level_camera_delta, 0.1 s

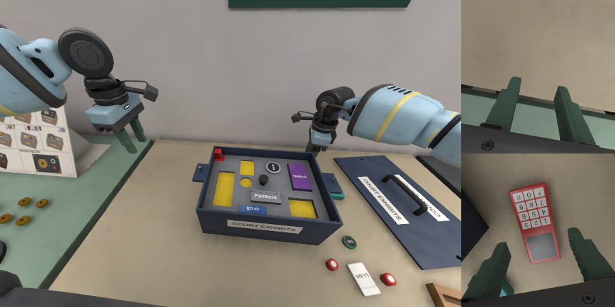R 288 393 409, 0 100 -1, 34 0 94, 64. L -255 264 324, 0 100 0, -11 0 -99, 38. Base. Head 6 43. Camera 1305, 0 68 73, 100 0 0

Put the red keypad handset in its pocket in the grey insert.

R499526500501500500500 L500500500 B500500500 E500500
